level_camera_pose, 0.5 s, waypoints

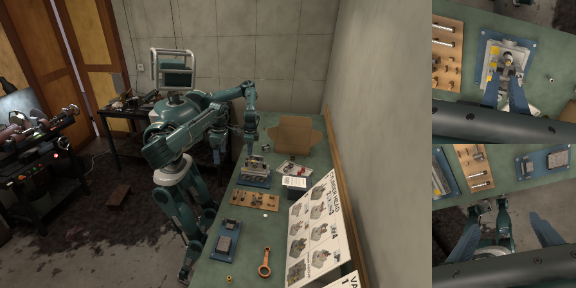R -14 568 870, -1 100 1, -29 1 -96, 80. L 143 708 1107, 0 100 0, 29 0 96, 16. Base. Camera 882, -3 51 86, 100 6 0
R496642467499600501471501404080 L536677527500600500529500596016 B500500500

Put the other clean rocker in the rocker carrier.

R497642467499600501471501404080 L538678500500600500529500596028
